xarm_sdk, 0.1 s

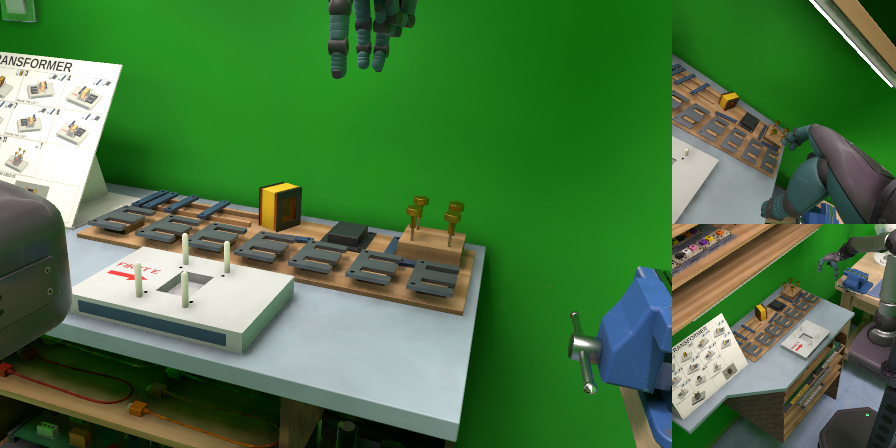R 469 -168 324, 3 -1 -100, 100 -4 3, 84, tips 15 -2 124, 24 97 125, 6 96 125, -10 40 66, -22 39 60. Base. Camera -103 -341 361, 89 29 -34, 33 -94 6
arm.set_servo_cartesian([469.2, -167.7, 324.3, 178.1, 0.2, 87.7])
arm.set_gripper_position(743)
arm.move_thumb(15.2, -2.1, 124.3)
arm.move_index(23.6, 97.5, 125.4)
arm.move_middle(6.0, 96.4, 125.3)
arm.move_ring(-10.2, 39.8, 66.4)
arm.move_little(-21.6, 38.7, 59.8)
base.move(0.0, 0.0, 0.0)

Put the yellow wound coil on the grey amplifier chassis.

arm.set_servo_cartesian([517.9, -125.9, 294.6, 174.2, 0.8, 83.9])
arm.set_gripper_position(708)
arm.move_thumb(15.2, 3.5, 124.9)
arm.move_index(23.6, 93.0, 125.9)
arm.move_middle(6.0, 93.2, 125.3)
arm.move_ring(-10.2, 39.9, 66.2)
arm.move_little(-21.1, 38.8, 59.5)
base.move(-0.2, -0.2, 0.0)
